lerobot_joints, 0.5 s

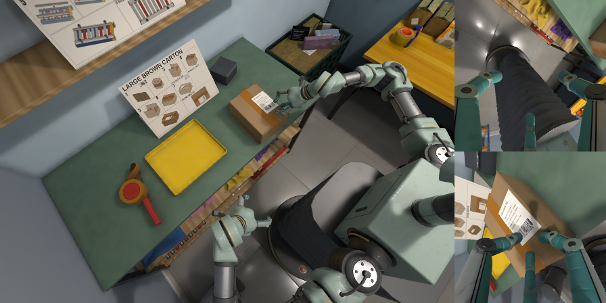R joints 85 44 -79 111 90 -86 -90, 587 -152 960, 53 24 -81, -84 0 -55, 32, tips 0 -24 147, 20 12 147, -21 12 147. L joints 96 83 -83 127 -91 95 -13, 332 290 984, 0 -47 -88, 86 -44 24, 104, tips 0 60 147, 52 -30 147, -52 -30 147. Torso joints 306. Base. Camera 291 396 1782, 33 -24 -91, -68 -73 -5
{"right_j1.pos": 85.2, "right_j2.pos": 44.2, "right_j3.pos": -78.7, "right_j4.pos": 111.4, "right_j5.pos": 90.0, "right_j6.pos": -86.1, "right_j7.pos": -90.2, "right_grip.pos": 23, "right_thumb_x.pos": 0.0, "right_thumb_y.pos": -23.7, "right_thumb_z.pos": 146.7, "right_index_x.pos": 20.5, "right_index_y.pos": 11.6, "right_index_z.pos": 146.5, "right_middle_x.pos": -21.5, "right_middle_y.pos": 12.4, "right_middle_z.pos": 147.0, "left_j1.pos": 96.2, "left_j2.pos": 82.5, "left_j3.pos": -82.9, "left_j4.pos": 127.5, "left_j5.pos": -90.8, "left_j6.pos": 95.5, "left_j7.pos": -13.3, "left_grip.pos": 73, "left_thumb_x.pos": 0.0, "left_thumb_y.pos": 59.6, "left_thumb_z.pos": 146.7, "left_index_x.pos": 51.8, "left_index_y.pos": -29.9, "left_index_z.pos": 146.8, "left_middle_x.pos": -51.9, "left_middle_y.pos": -30.0, "left_middle_z.pos": 146.5, "t1.pos": 306.0, "forward.pos": 0.0, "left.pos": 0.0, "turn_left.pos": 0.0}

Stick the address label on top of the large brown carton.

{"right_j1.pos": 85.4, "right_j2.pos": 45.8, "right_j3.pos": -78.5, "right_j4.pos": 115.8, "right_j5.pos": 88.4, "right_j6.pos": -86.5, "right_j7.pos": -87.2, "right_grip.pos": 23, "right_thumb_x.pos": 0.0, "right_thumb_y.pos": -23.8, "right_thumb_z.pos": 146.7, "right_index_x.pos": 20.6, "right_index_y.pos": 11.7, "right_index_z.pos": 146.5, "right_middle_x.pos": -21.2, "right_middle_y.pos": 12.4, "right_middle_z.pos": 147.0, "left_j1.pos": 96.2, "left_j2.pos": 82.5, "left_j3.pos": -82.9, "left_j4.pos": 127.5, "left_j5.pos": -90.8, "left_j6.pos": 95.5, "left_j7.pos": -13.3, "left_grip.pos": 73, "left_thumb_x.pos": 0.0, "left_thumb_y.pos": 59.6, "left_thumb_z.pos": 146.7, "left_index_x.pos": 51.6, "left_index_y.pos": -29.5, "left_index_z.pos": 146.7, "left_middle_x.pos": -52.0, "left_middle_y.pos": -30.2, "left_middle_z.pos": 146.7, "t1.pos": 306.0, "forward.pos": 0.0, "left.pos": 0.0, "turn_left.pos": 0.0}
